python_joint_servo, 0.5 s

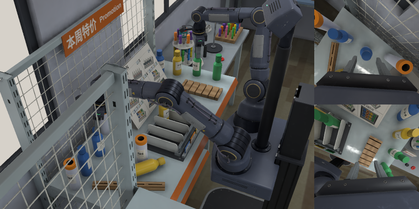R joints 10 10 3 89 -21 80 -34, 425 -341 273, 0 0 -100, 51 -86 0, 45. L joints -4 50 -12 47 -17 73 33, 667 291 192, 16 11 -98, 55 -84 0, 58. Torso joints 541. Base. Camera -113 1234 1278, 35 -69 -64, -90 -43 -2
right.servo_j([0.170, 0.168, 0.060, 1.549, -0.361, 1.395, -0.591])
right.gripper.move(0.045)
left.servo_j([-0.075, 0.874, -0.203, 0.819, -0.303, 1.272, 0.570])
left.gripper.move(0.058)
torso.move(0.541)
base.move(0.000, 0.000, 0.000)

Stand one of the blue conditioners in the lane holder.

left.servo_j([-0.036, 0.933, -0.202, 0.839, -0.298, 1.185, 0.558])
